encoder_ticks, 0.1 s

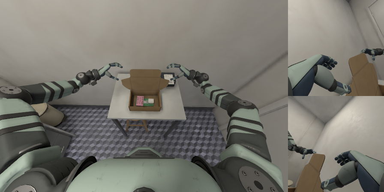R joints 74 44 74 56 -49 -55 -42, 596 -170 250, 0 91 -42, 52 36 77, 68, tips 13 -1 105, 18 80 105, 3 80 105, -10 80 102. L joints 105 48 33 83 -48 -24 -41, 587 159 262, 10 -83 -55, -70 33 -63, 68, tips 13 1 105, 17 -79 105, 3 -79 106, -10 -80 102. Torso joints 765. Base. Head 0 56. Camera 128 0 686, 56 0 -83, 0 -100 0
2891,2552,2888,2687,1488,1427,1566,68,13,-1,105,18,80,105,3,80,105,-10,80,102,3245,2596,2428,2987,1507,1769,1578,68,13,1,105,17,-79,105,3,-79,106,-10,-80,102,765,0,0,2048,2049,2685

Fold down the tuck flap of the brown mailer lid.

2892,2553,2888,2689,1489,1429,1567,68,13,-1,105,18,80,105,3,80,105,-10,81,102,3073,2538,2563,2777,1378,1642,1659,68,13,1,105,17,-78,105,3,-79,106,-10,-80,102,765,0,0,2048,2049,2685
